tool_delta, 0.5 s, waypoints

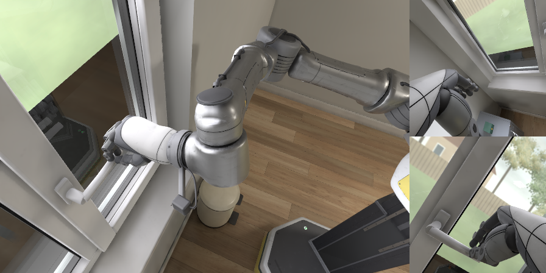R -138 451 267, -51 84 17, -76 -53 36, 0, tips 18 45 135, 25 60 135, 6 56 136, -11 55 132. L 155 326 -81, 0 100 0, 93 0 37, 104, tips 9 10 133, 25 -112 135, 6 -113 135, -11 -113 131. Camera 1822, 6 81 58, 100 -8 0

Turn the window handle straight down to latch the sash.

R498494528500509505500t502515495i499492497m500496498r500500500 L497502499500500500500
